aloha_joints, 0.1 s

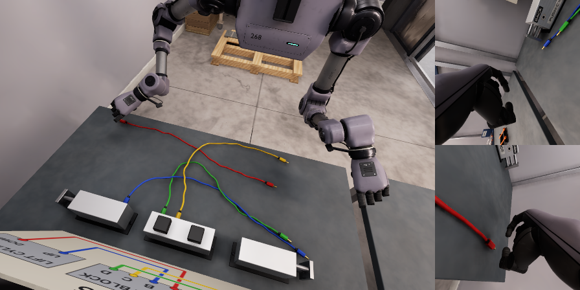R joints -49 48 109 -38 -56 65, 259 -575 45, -3 -67 -74, 96 -21 16, 12, tips 15 28 108, 23 65 109, 5 43 74, -11 40 66, -27 38 59. L joints -7 3 127 -25 -70 -16, 434 382 163, 16 59 -79, -99 8 -14, 11, tips 16 -28 109, 23 -65 109, 5 -43 74, -11 -40 66, -27 -38 60. Torso joints 531. Base. Camera 780 -50 700, -60 -8 -79, -24 97 9
[-0.122, 0.058, 2.214, -0.435, -1.223, -0.276, 0.12, 0.016, -0.028, 0.109, 0.023, -0.065, 0.109, 0.005, -0.043, 0.074, -0.011, -0.040, 0.066, -0.027, -0.038, 0.060, -0.852, 0.841, 1.900, -0.664, -0.973, 1.136, 0.12, 0.015, 0.028, 0.108, 0.023, 0.065, 0.109, 0.005, 0.043, 0.074, -0.011, 0.040, 0.066, -0.027, 0.038, 0.059, 0.531, 0.000, 0.000, 0.000]

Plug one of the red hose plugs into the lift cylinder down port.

[-0.121, 0.054, 2.213, -0.436, -1.222, -0.278, 0.12, 0.016, -0.028, 0.109, 0.022, -0.065, 0.109, 0.005, -0.043, 0.074, -0.011, -0.040, 0.066, -0.027, -0.037, 0.060, -0.784, 0.738, 1.827, -0.711, -0.903, 1.071, 0.12, 0.015, 0.027, 0.108, 0.022, 0.065, 0.109, 0.005, 0.043, 0.074, -0.012, 0.041, 0.065, -0.027, 0.038, 0.059, 0.531, 0.000, 0.000, 0.000]
